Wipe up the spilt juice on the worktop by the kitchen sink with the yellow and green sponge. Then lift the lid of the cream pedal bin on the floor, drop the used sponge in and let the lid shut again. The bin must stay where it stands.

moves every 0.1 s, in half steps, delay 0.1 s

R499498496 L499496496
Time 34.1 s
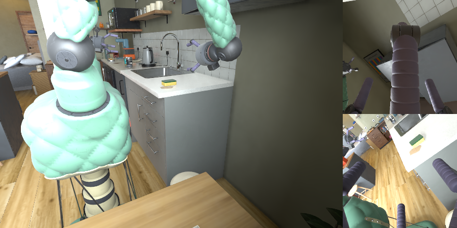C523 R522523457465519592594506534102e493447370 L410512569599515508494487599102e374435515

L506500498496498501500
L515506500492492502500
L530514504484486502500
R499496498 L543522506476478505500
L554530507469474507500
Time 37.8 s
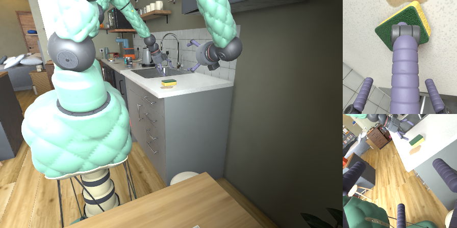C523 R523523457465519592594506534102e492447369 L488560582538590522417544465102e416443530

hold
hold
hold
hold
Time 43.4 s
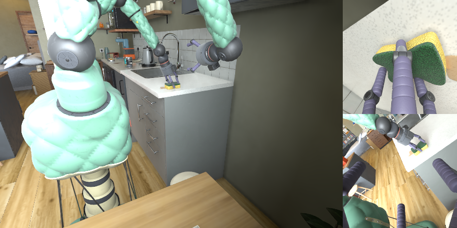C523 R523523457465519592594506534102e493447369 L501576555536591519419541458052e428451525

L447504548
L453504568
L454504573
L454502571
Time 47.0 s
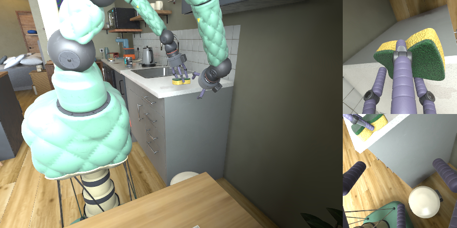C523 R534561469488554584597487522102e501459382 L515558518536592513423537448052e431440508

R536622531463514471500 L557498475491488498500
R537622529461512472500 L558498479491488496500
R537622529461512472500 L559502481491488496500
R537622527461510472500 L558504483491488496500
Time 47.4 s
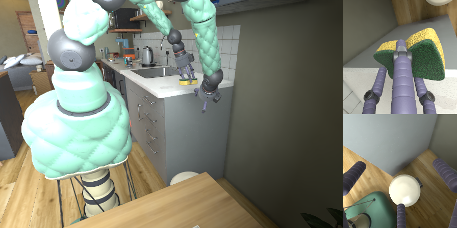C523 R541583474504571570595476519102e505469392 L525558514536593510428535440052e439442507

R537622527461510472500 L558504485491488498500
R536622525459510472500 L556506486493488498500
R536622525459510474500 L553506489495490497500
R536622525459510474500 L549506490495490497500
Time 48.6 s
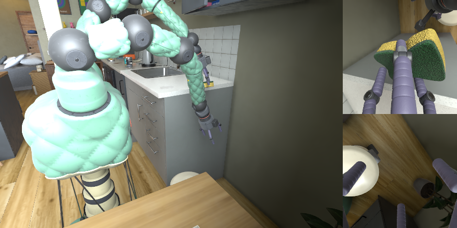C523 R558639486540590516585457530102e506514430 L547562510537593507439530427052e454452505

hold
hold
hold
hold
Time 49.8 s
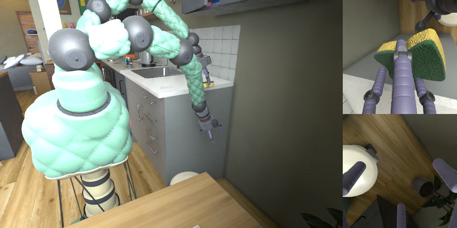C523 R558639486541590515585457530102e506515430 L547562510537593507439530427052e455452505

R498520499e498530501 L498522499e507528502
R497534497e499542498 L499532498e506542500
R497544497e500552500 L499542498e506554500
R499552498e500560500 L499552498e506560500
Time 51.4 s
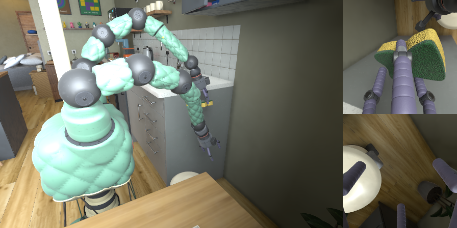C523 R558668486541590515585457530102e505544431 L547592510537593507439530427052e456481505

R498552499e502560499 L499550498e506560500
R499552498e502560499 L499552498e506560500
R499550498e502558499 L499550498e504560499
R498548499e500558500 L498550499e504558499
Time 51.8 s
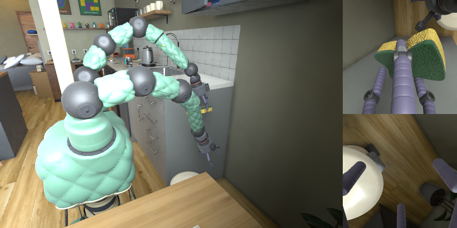C523 R558678486541590515585457530102e505554431 L547601510537593507439530427052e456490505

R498544499e500554500 L498544499e504554499
R498544499e500552500 L498542499e506550500
R499540498e502548499 L499540498e506548500
R499540496e502548499 L499540496e506548500
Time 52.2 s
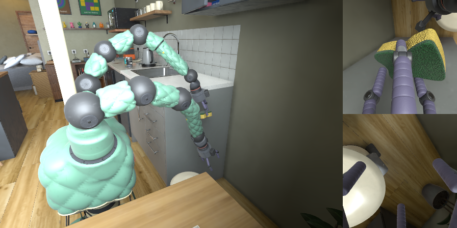C523 R558686486541590515585457530102e505562431 L547610510537593507439530427052e455499505

R499540498e502548499 L499540498e504550501
R498544499e502552499 L498544499e504554499
R498544499e500552500 L498544499e504552501
R498538499e500548500 L498540499e504550499
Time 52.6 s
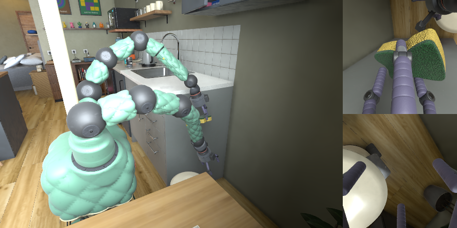C523 R558694486541590515585457530102e505570431 L547617510537593507439530427052e456506505

R499532498e502540499 L499530498e502544499
R499520498e502530499 L499522498e500534500
hold
hold
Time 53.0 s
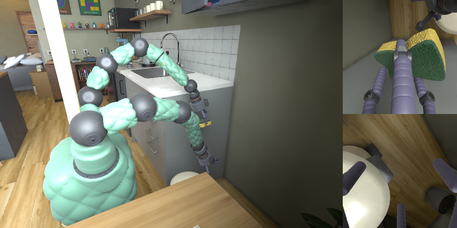C523 R558700486541590515585457530102e505576430 L547624510537593507439530427052e455513505

hold
hold
R498500499
hold
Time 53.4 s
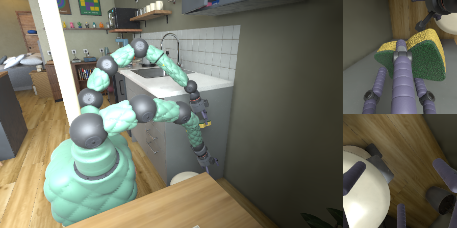C523 R558701486541590515585457530102e505577430 L547624510537593507439530427052e455514505

R499502498
R500514500
R500532500
R501554504
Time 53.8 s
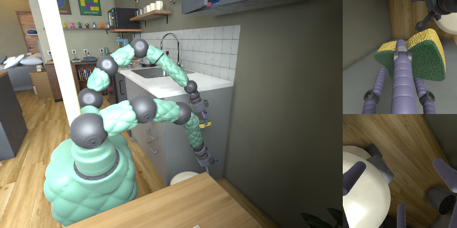C523 R558702486541590515585457530102e505577430 L547624510537593507439530427052e455514505

R504568505500502500500
R508572506
R514564506
R516550506
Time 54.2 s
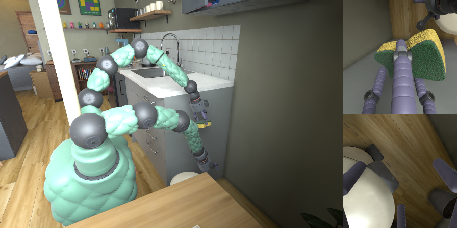C523 R559712487541590514585457529102e504589432 L547624510537593507439530427052e455514505

R516536506
R509520504
R504508501
hold
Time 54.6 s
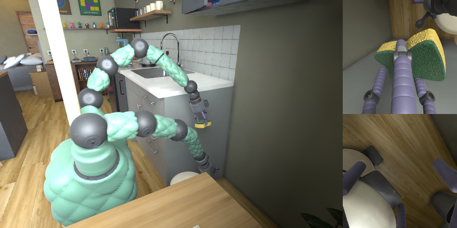C523 R562720488541590514585457529102e502599433 L547624510537593507439530427052e455514505

hold
hold
R498494499500500500475
hold
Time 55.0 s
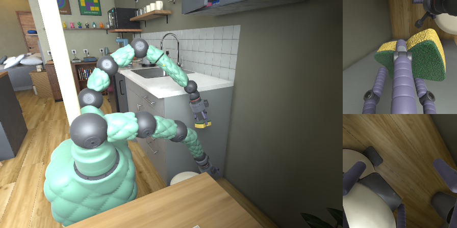C523 R562721488541590514585457529102e502600433 L547624510537593507439530427052e455514505

hold
R497494497
hold
R497492497
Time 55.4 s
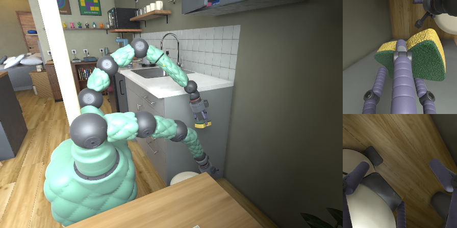C523 R562720488541590514585457529087e502599433 L547624510537593507439530427052e455514505

R497478497501500498500
R495454495503500495500
R490424495502500493500
R483400492504500491500
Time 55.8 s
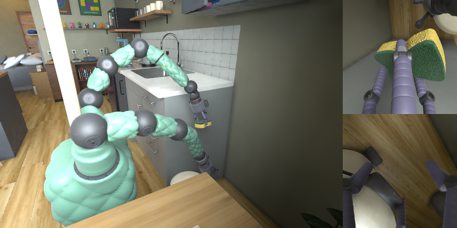C523 R562718488542590515585455529085e502596433 L547625510537593507439530427052e455514505

R474384489504500491500
R465376485505500488500
R455376482505500488500
R446380480505500488500
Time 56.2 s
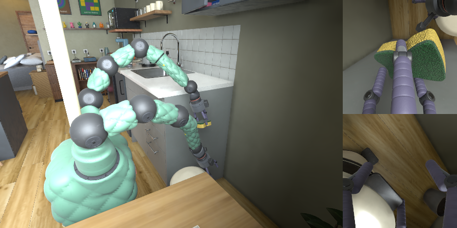C523 R559700487548586516582450528085e503578430 L547624510537593507439530427052e455514505

R439386476505500488500
R430390474505500488500
R423396470505500488500
R414404469505500488500
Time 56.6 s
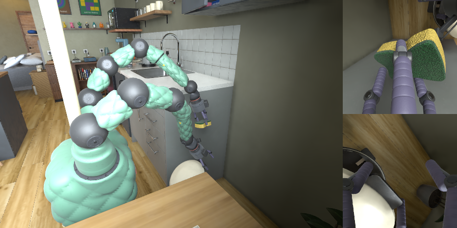C523 R549681483555582518577442526085e497558426 L547624510537593507439530427052e455514505

R409412466505500488500
R403420465505498488500
R398428463505498490500
R393436462505498490500
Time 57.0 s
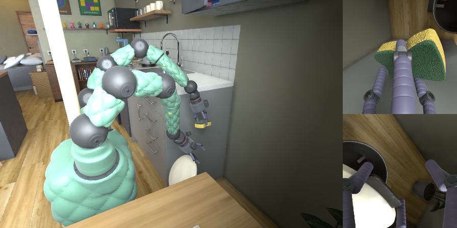C523 R534665478562576520572435524085e487543423 L547624510537593507439530427052e455514505

R395448461505498490500
R400456462505500488500
R420468469504500491500
R441476477
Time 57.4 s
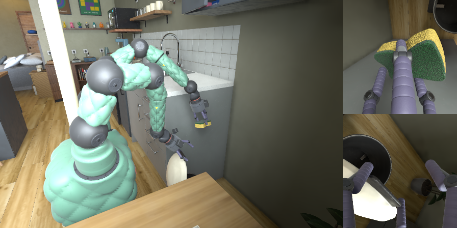C523 R516657472566571523567430523085e476534420 L547624510537593507439530427052e455514505

R469486488501500498500
R488488495
R499490498
hold
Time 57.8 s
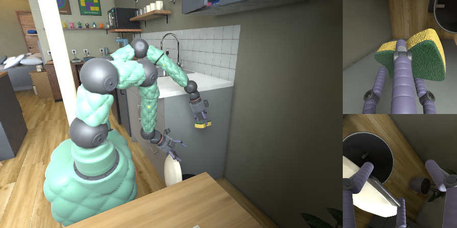C523 R508655469568569524565427523084e472532420 L547624510537593507439530427052e455514505

hold
hold
hold
hold
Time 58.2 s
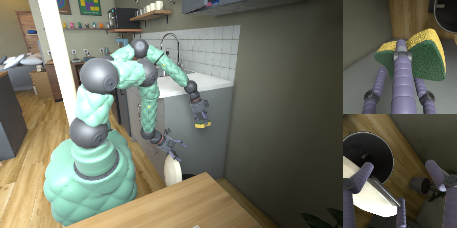C523 R508655469568569524565428523084e472532420 L547624510537593507439530427052e455514505

hold
hold
hold
hold
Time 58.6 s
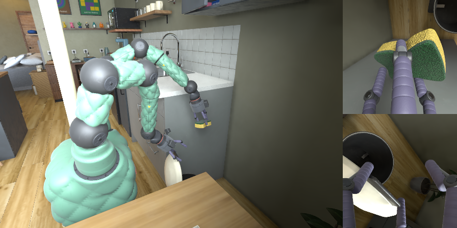C523 R508655470568569524565428523084e472532420 L547624510537593507439530427052e455514505

hold
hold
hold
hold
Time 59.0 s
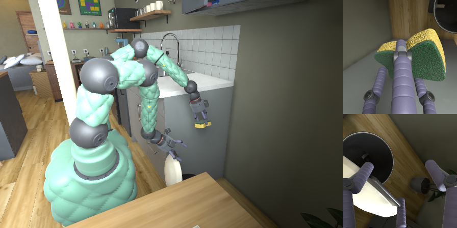C523 R508655470568569524565428523084e472532420 L547624510537593507439530427052e455514505

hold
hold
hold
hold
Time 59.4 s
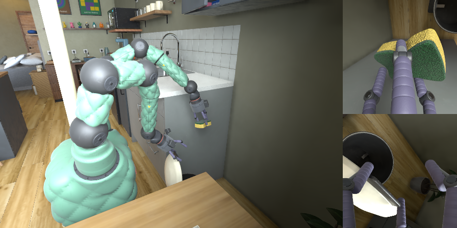C523 R508655470568569524565428523084e472532420 L547624510537593507439530427052e455514505

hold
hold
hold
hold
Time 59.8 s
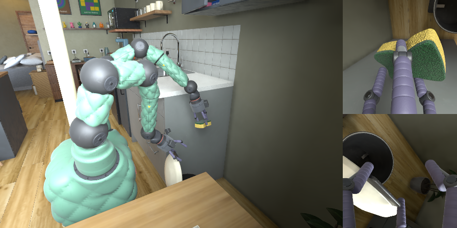C523 R508655470568569524565428523084e472532420 L547624510537593507439530427052e455514505

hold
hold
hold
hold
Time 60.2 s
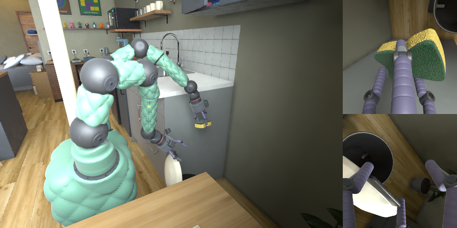C523 R508655470568569524565428523084e472532420 L547624510537593507439530427052e455514505

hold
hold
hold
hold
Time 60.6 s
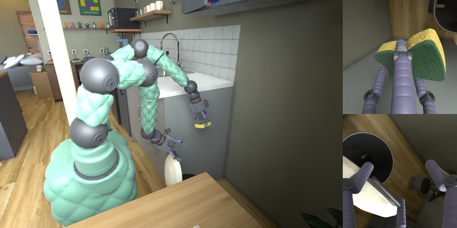C523 R508655470568569524565427523084e472532420 L547624510537593507439530427052e455514505

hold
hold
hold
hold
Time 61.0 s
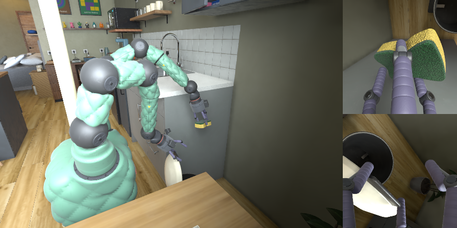C523 R508655470568569524565427523084e472532420 L547624510537593507439530427052e455514505

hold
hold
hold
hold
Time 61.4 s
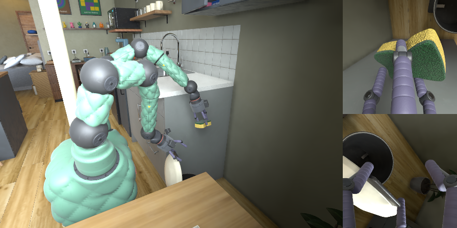C523 R508655470568569524565427523084e472532420 L547624510537593507439530427052e455514505

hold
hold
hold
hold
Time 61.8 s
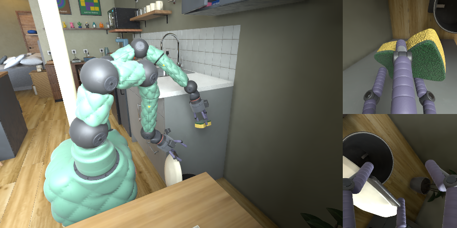C523 R508655470568569524565427523084e472532420 L547624510537593507439530427052e455514505

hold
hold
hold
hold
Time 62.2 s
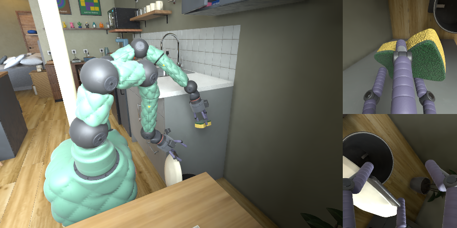C523 R508655470568569524565427523084e472532420 L547624510537593507439530427052e455514505

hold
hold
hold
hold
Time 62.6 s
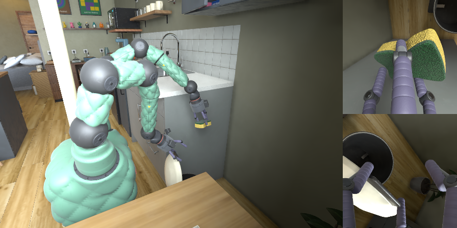C523 R508655470568569524565427523084e472532420 L547624510537593507439530427052e455514505

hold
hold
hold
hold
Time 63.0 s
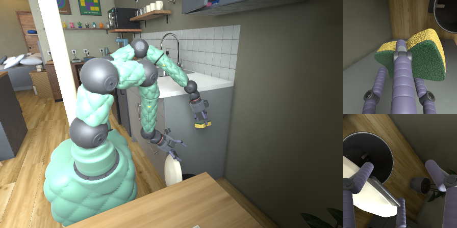C523 R508655470568569524565427523084e472532420 L547624510537593507439530427052e455514505

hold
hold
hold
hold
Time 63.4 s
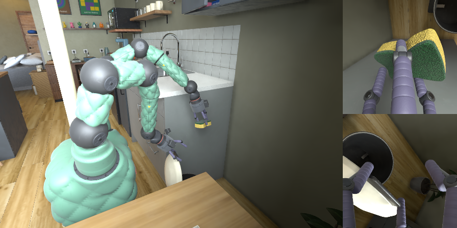C523 R508655470568569524565427523084e472532420 L547624510537593507439530427052e455514505

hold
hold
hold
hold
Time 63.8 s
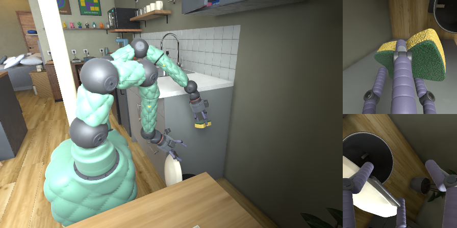C523 R508655470568569524565427523084e472532420 L547624510537593507439530427052e455514505

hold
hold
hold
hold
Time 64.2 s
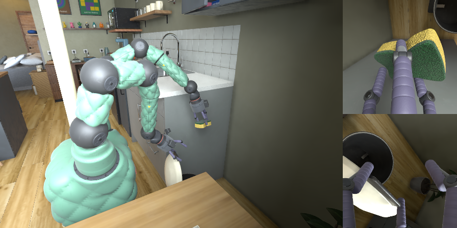C523 R508655470568569524565427523084e472532420 L547624510537593507439530427052e455514505

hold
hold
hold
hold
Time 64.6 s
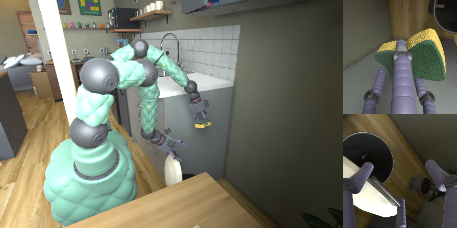C523 R508655470568569524565427523084e472532420 L547624510537593507439530427052e455514505

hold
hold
L496516493501500504500
L493540490500500508500
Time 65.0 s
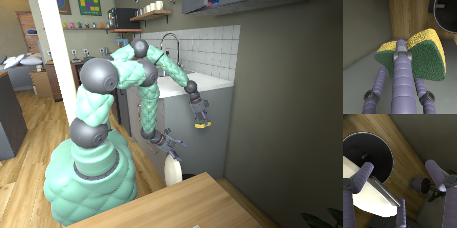C523 R508655470568569524565427523084e472532420 L547624510537593507439530427052e455514505

L491574482498500513500
L489598476496500516500
L485616471497500520500
L482624468498500521500
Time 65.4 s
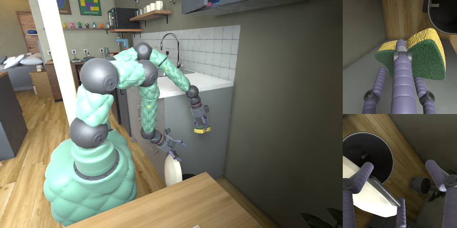C523 R508655470568569524565427523084e472532420 L546635508531595506437525426052e460520505

L480626466496498522500
L477626465496498522500
L477626463496500522500
L476626459496500522500
